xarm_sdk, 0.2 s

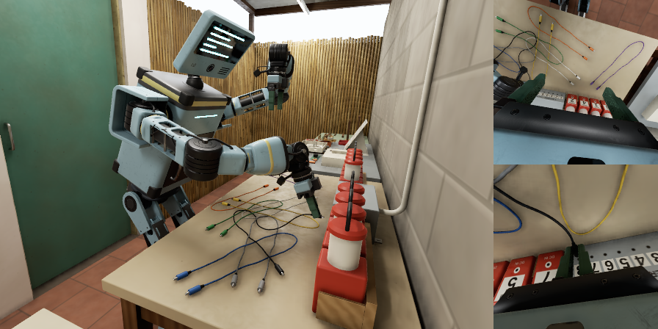R 644 -117 56, 42 -1 -91, 0 100 -1, 11. L 414 126 384, 0 0 -100, 0 100 0, 110. Base. Camera 728 -930 413, -37 90 -25, 92 39 3
right.set_servo_cartesian([644.2, -116.6, 55.8, -179.2, 24.7, -179.5])
right.set_gripper_position(86)
left.set_servo_cartesian([414.3, 126.0, 383.5, -179.9, 0.1, -179.9])
left.set_gripper_position(850)
base.move(0.0, 0.0, 0.0)

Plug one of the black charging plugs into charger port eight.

right.set_servo_cartesian([654.4, -117.9, 51.8, -179.2, 24.8, -179.5])
right.set_gripper_position(0)
left.set_servo_cartesian([414.2, 126.1, 383.2, -179.9, 0.1, -179.9])
base.move(0.2, -0.1, 0.0)
